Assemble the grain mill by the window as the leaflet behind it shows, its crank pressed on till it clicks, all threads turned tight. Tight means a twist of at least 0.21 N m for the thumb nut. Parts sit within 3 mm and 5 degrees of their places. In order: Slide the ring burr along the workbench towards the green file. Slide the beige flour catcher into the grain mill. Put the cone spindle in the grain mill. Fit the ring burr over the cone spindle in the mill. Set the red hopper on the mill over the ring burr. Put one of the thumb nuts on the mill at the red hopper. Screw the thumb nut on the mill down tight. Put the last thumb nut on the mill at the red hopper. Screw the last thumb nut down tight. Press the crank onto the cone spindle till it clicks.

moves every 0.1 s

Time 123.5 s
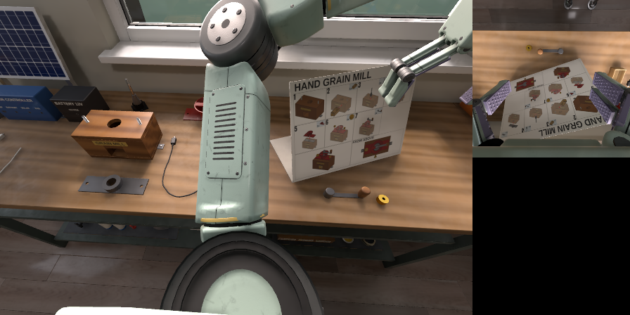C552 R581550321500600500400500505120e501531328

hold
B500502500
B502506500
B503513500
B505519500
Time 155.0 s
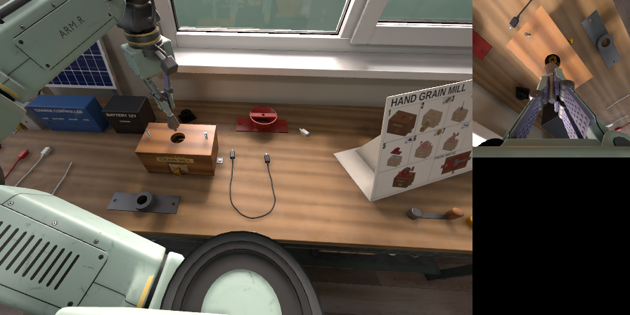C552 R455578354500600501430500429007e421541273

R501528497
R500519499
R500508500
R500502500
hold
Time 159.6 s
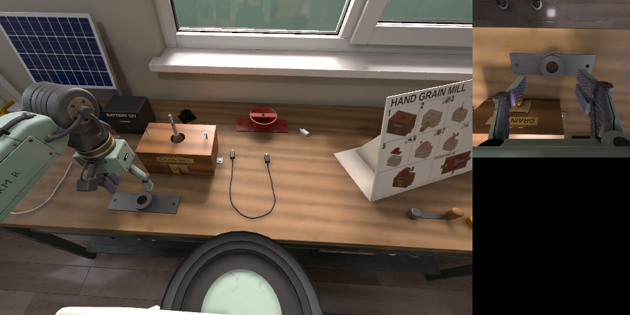C552 R432611312501600500400501505080e415560225

R498527496
R500515499
R500506500500500501500
hold
hold
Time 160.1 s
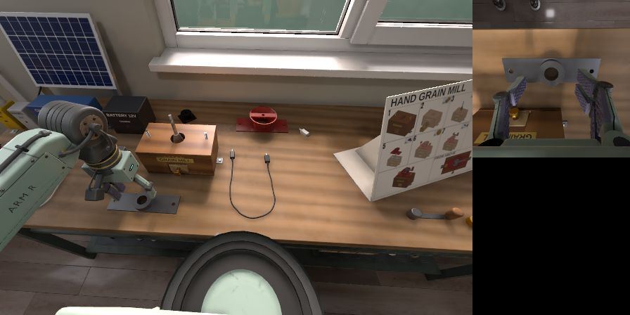C552 R432617312500600500400500506080e415564224

R500505500
R500512501
R500521501
R500525500e499512497
R500522500e499508498
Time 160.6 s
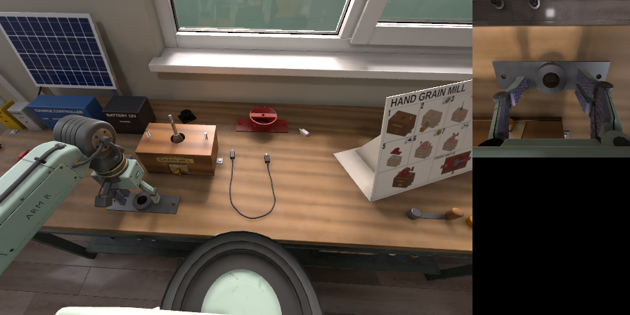C552 R432626312500600500400500506080e414569224

R500514500
R500507500
hold
hold
R500499500500500500463
hold
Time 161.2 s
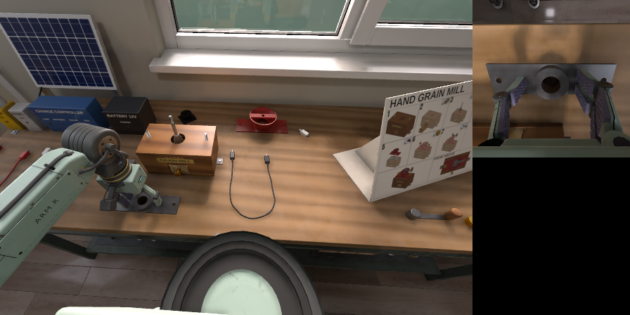C552 R432629312500600500400500506080e414571224

hold
hold
hold
hold
hold
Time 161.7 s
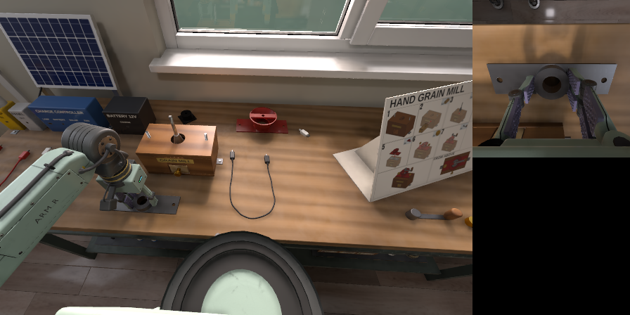C552 R432629312500600500400500506052e414571224

R500500500
hold
hold
hold
hold
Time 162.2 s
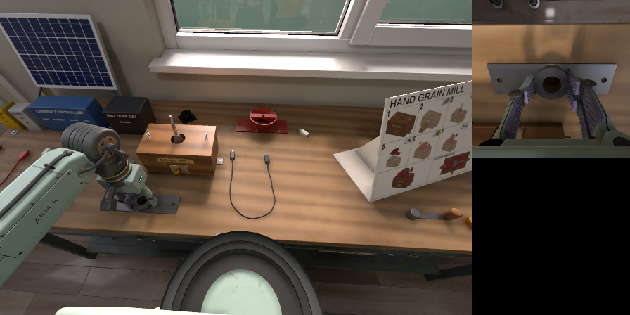C552 R432629312500600500400500506052e414571224

R500492500
R500483501
R501467503
R504452506e500476508
R507446512e500470515
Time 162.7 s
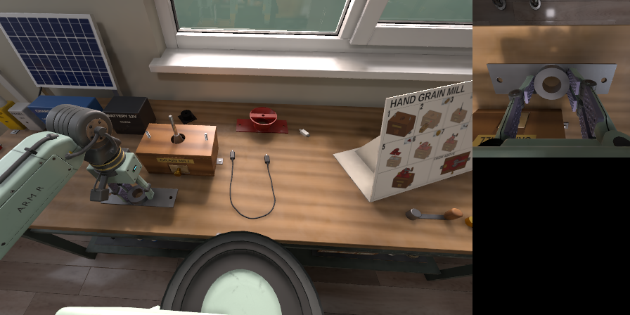C552 R432616313500600500400500506052e414564225

R510448518e500468523
R514452524e500470531
R517455529e501472537
R520458533e503473540
R521460535e505474541
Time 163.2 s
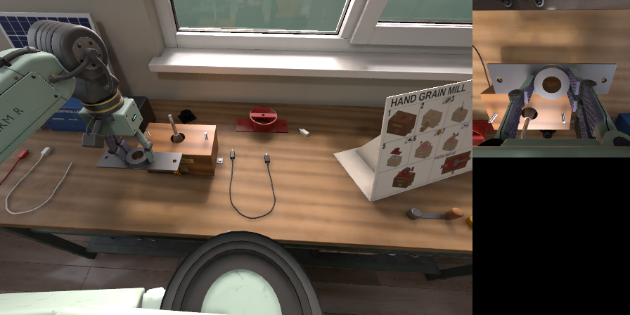C552 R439593325500600499400500506052e415548242

R521460536e508474542
R520461535501499500500e511475540
R520463535e512483543
R520467534e510494544
R518481529e508499537
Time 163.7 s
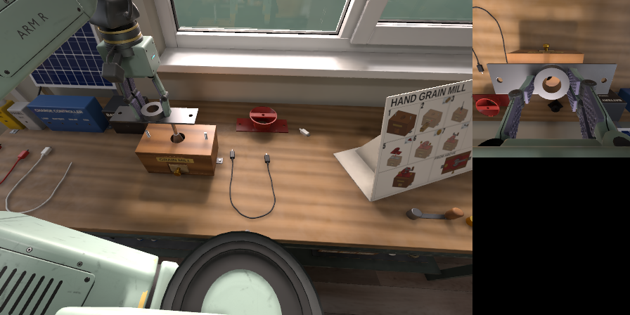C552 R451571346500600500400500505052e420538266

R513499522500500500500e508494521
R507519514e502500509
R504534507e495511501
R501543502e491519497
R499542500e492518497
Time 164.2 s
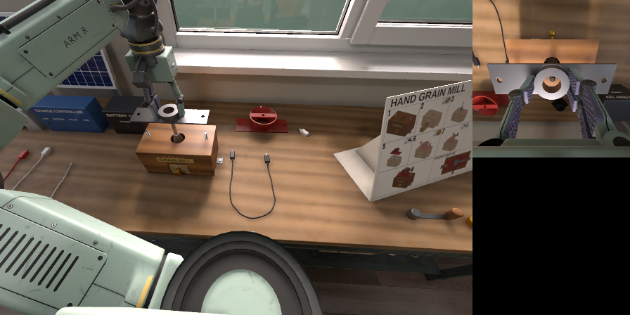C552 R455580353500600500400500505052e420542272

R500531499
R500520499
R500508499
hold
hold
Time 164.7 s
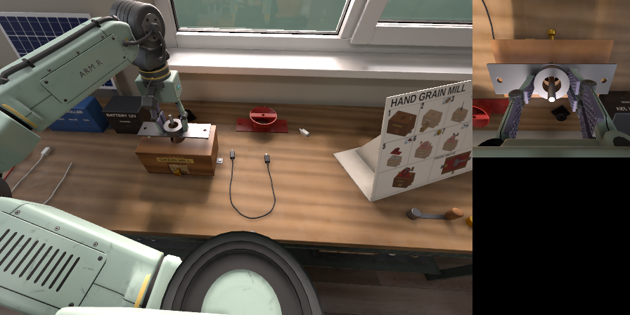C552 R455593353500600500400500505052e418547272

hold
hold
R500500500
R500502500
R500503499
R500503499
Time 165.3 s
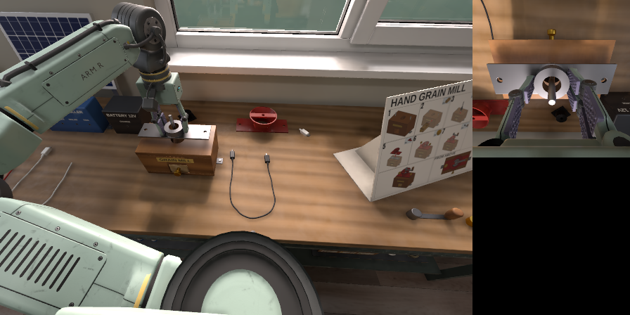C552 R455595352500600500400500505052e418547272

R500503500
R500504500
R500504500
R500504500
R500503500
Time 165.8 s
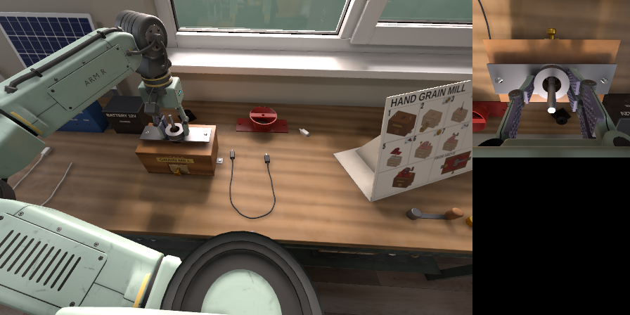C552 R455597353500600500400500505052e417549272

R500504499
R500504499
R500504500
R500503500
R500503500e500499499
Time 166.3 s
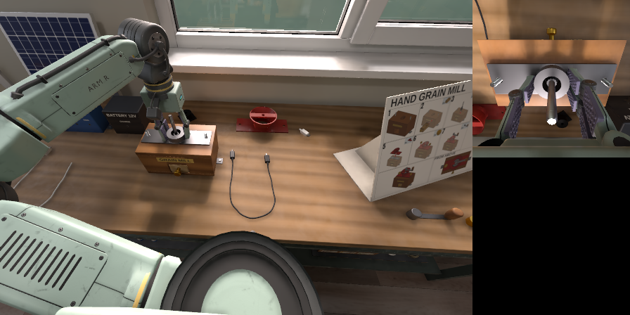C552 R455601353500600500400500505052e417551272

R500502500e500498499
hold
hold
R500498500
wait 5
R500498500500500500514
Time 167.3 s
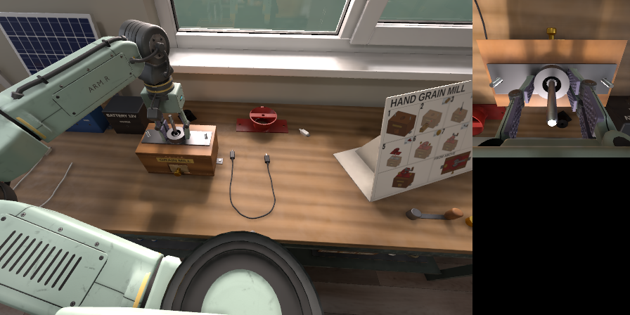C552 R455601353500600500400500505052e417550272

R501499500
hold
hold
hold
R500496499
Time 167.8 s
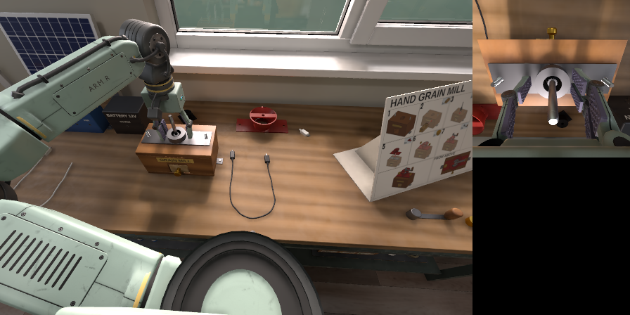C552 R455601353500600500400500505066e417550272

R500488500
R500475500
R500462500e506482501
R500452500e509477502
R501449501500501500476e511475503
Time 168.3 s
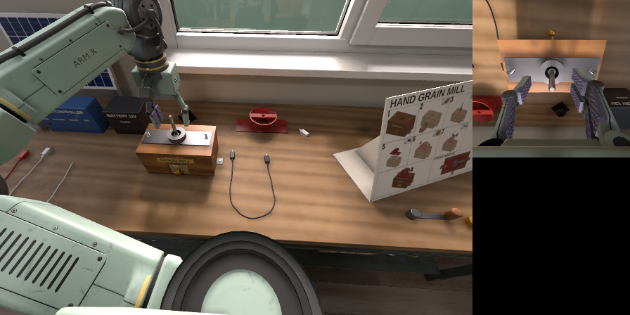C552 R455588353500600500400500505066e419543272

R506457504500504500500
R513473508501508500500
R522493514502515499500
R530507520503521499500
R537517525504525499500e507512529
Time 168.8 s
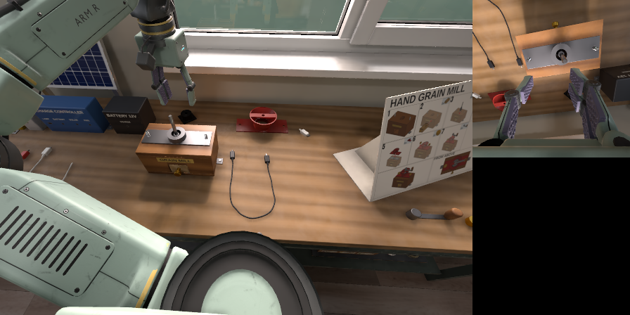C552 R464574359501600503404501527056e424540281

R540522526504527499500e508514531
R543522527504528498500e510517533
R544523528504529497500e512520535
R542522527504528497500e513520532
R542522527504528496500e516520533
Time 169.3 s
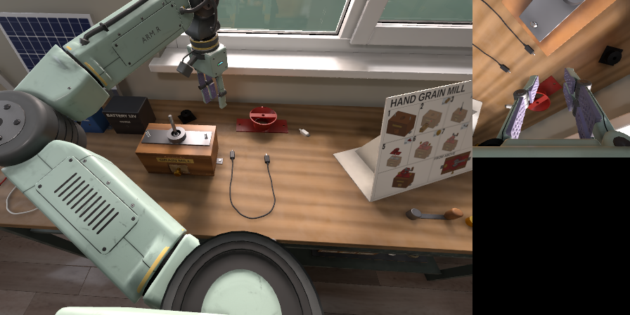C552 R484585372507600507426501567042e430549299

R543523527504529496500e519522534
R542522527503528496500e522522533
R543522527502529495500e526521533
R542522527502528495500e528520531
R539521525502526495500e529517528
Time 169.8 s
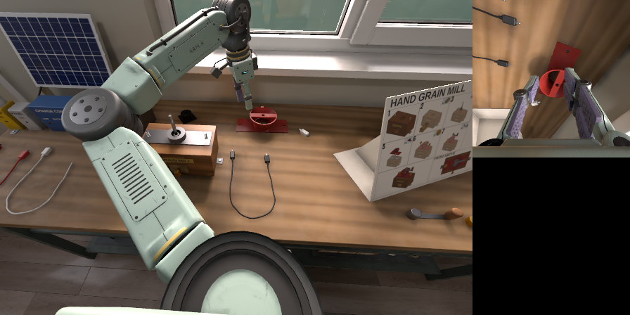C552 R507596386518598504472501596042e443560317

R535518522502523496500
R527513517501518497500
R516509510501511498500
R508505506501505499500
hold
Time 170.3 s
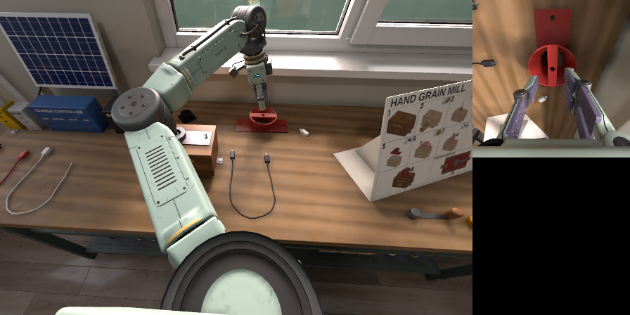C552 R522604396524597499505500600042e455565326

R500500501500500500500
hold
hold
R501501499500500501500
R501502500500500503500
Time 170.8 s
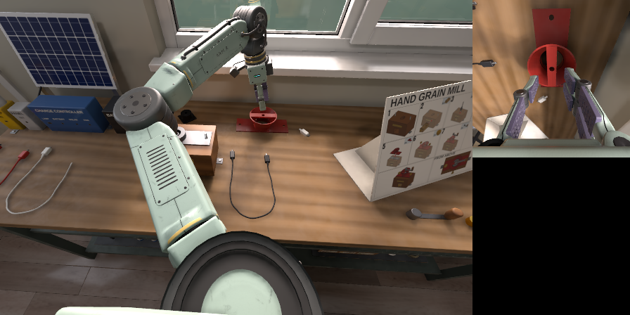C552 R522604396523597498505500600042e455565327

R502506500501500506500
R504510500501499509500
R505512500501499512500
R505512500501500513500
R504516500500500510500e514494506
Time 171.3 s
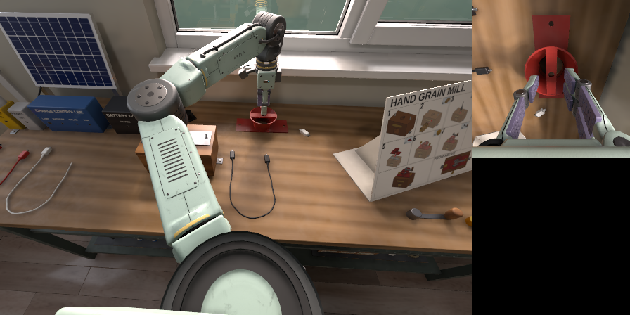C552 R525610396504600500505500600042e461562329

R502521500500500506500
R501521500500500503500
R500516500
R500509500
R500504500
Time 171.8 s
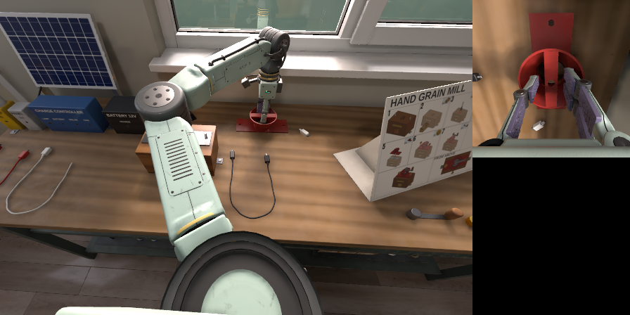C552 R525619396500600500505500600042e463565331

hold
R500500500500500500468
hold
hold
hold
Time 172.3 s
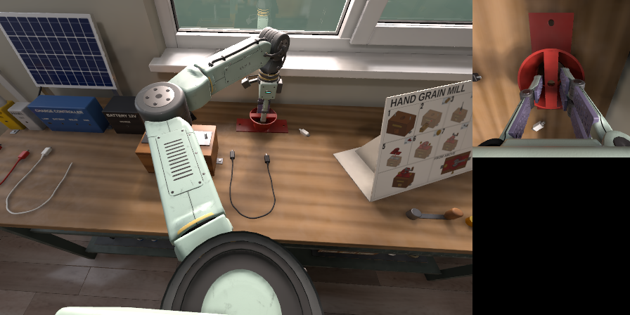C552 R525619396500600500505500600024e463565331

hold
hold
hold
hold
hold
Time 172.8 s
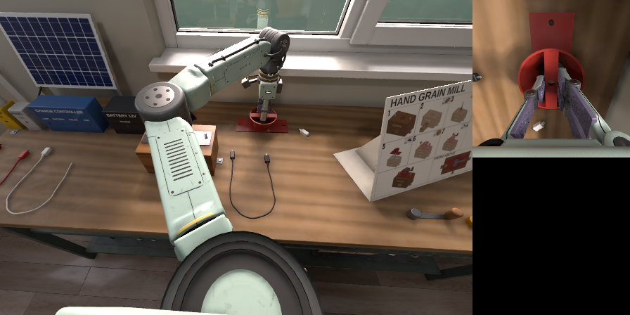C552 R525619396500600500504500600019e463565331

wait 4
R500501500
hold
hold
R500494500
R500485500
R499470499
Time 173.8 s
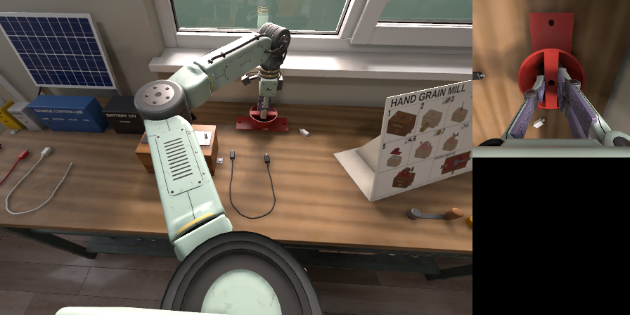C552 R525615396500600500505500600019e463564331

R498457498e502478497
R495450497e501473495
R491448495e499473493
R485451491e494475490
R480453488e490478488
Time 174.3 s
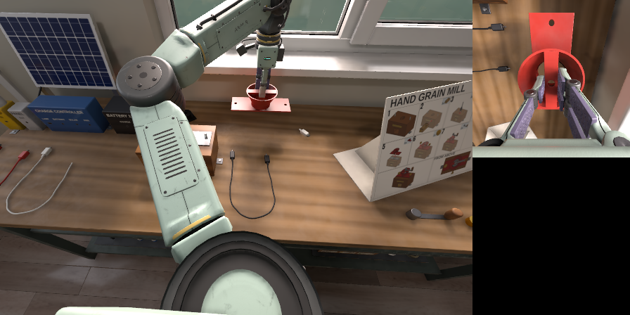C552 R520589392500600500504500600019e462551327

R475456484e485480485
R471462482e481483483
R466467480e476486479
R462472477e473489477
R459478475e470492474
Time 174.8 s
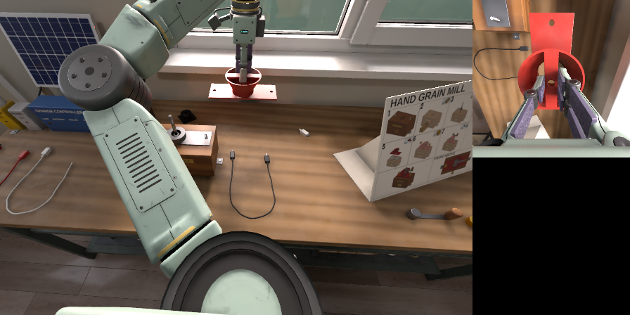C552 R504572383500600500504500600019e451542317

R457482474e469495472
R457487474e470498471
R455489473e471492464
R455490473e474487460
R456489473e476491462
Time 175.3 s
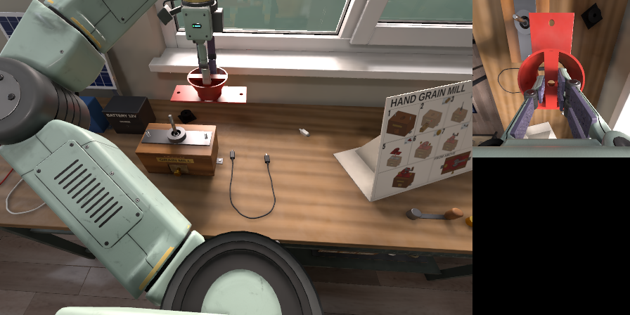C552 R478564367500600500505500600019e435538299

R456489473e477498465
R456490474499501500500e480502468
R459494475e483501467
R464500478e487495465
R476514485e489499473
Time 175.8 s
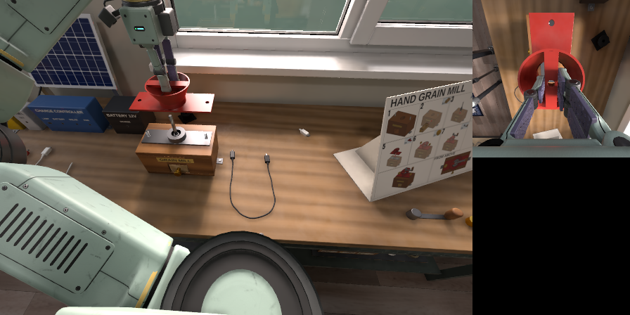C552 R457562354500600500505500600019e425537281

R485527491e488510482
R494536497e489518491
R498538500e491519495
R501530500e493515497
R500518500e496509498
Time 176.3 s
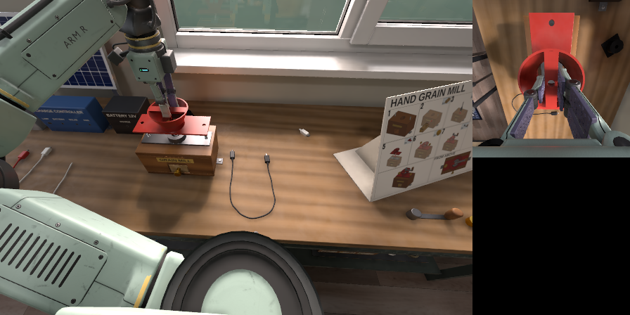C552 R455578353500600499505501600019e420545275

R500509500
R500502500
hold
hold
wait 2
R500501500
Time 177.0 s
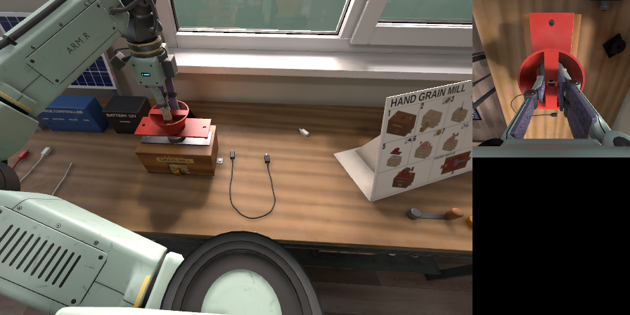C552 R455580353500600499505501600019e419546275

R500503500
R500505500
R500505500
R500504500
R500504500
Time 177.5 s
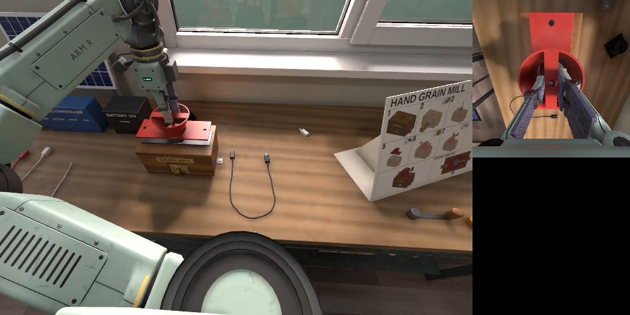C552 R455583353500600499505501600019e419548275

R500504500
R500505500
R500505500
R500504500
R500504500
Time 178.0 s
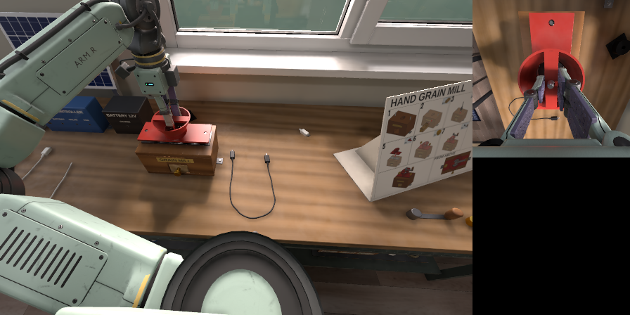C552 R455586353500600499505501600019e418549275

R500504500
R500505500
R500505499
R500504499e499500498
R500504500e500497498
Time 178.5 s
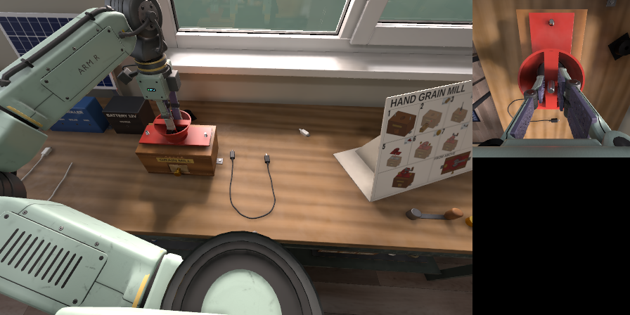C552 R455589353500600499505501600019e417551274

R500504500e500496497
R500504500e501495497
Re501496498
hold
hold
R500499500
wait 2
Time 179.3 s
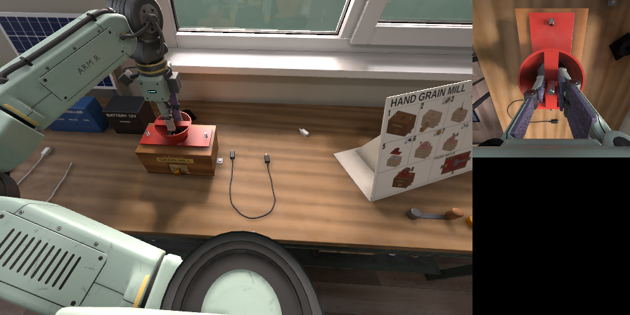C552 R455590353500600499505501600019e418549273

hold
R500500500500500500512
hold
hold
hold
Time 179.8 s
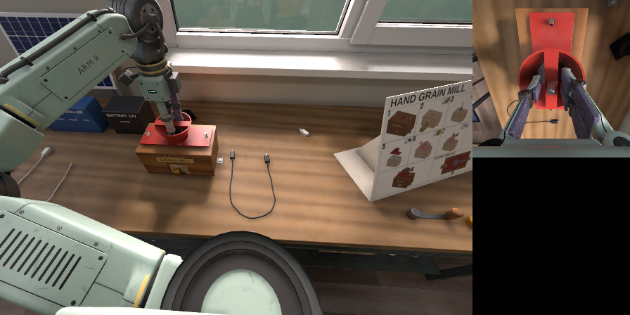C552 R455590353500600499505501600031e418549273

hold
R500495500
R500489500
R500477500
R502466499500500500518e507482501
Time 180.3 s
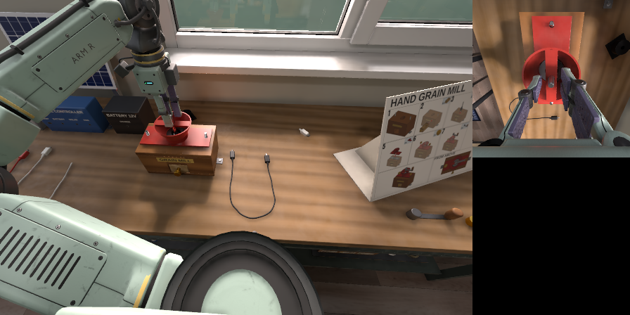C552 R455583353500600499505501600032e419547274

R509467497
R519480495500501500500
R533492492500502500500e505492506
R544501488500503500500e506492508
R550505486500503500500e507492510
